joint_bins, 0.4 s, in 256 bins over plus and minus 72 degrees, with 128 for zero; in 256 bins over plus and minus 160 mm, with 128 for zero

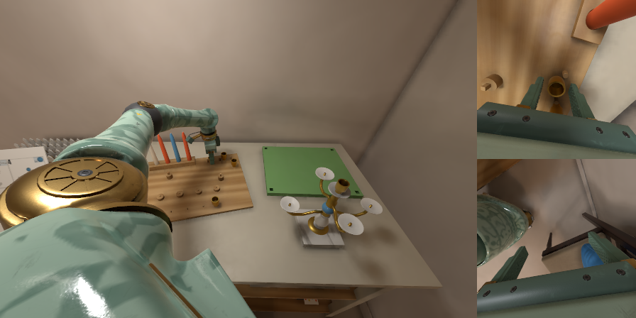R joints -2 8 25 114 139 139 72, 304 -399 772, 0 0 -100, 58 -82 0, 110. L joints 75 70 -97 54 122 -76 -22, 423 633 843, -1 0 -100, 44 90 0, 46. Torso joints 344. Base. Head 50 41. Camera 118 65 1389, 48 58 -66, 77 -64 0

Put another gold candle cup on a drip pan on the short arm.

128 128 128 128 128 128 128 255 128 128 128 128 128 128 128 29 128 128 128 128 128 128
